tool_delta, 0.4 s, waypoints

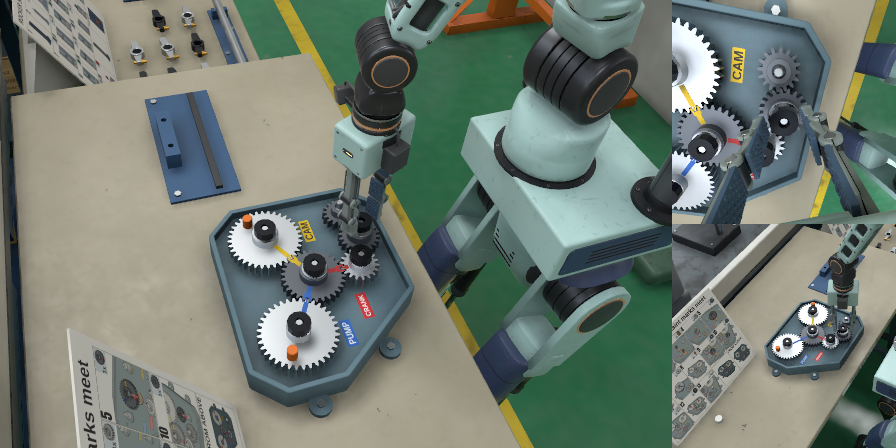R 90 727 653, 0 100 0, 71 -1 70, 40. Base. Camera 828, 5 75 65, 100 -7 0

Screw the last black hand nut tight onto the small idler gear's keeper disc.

R500500500500500500477
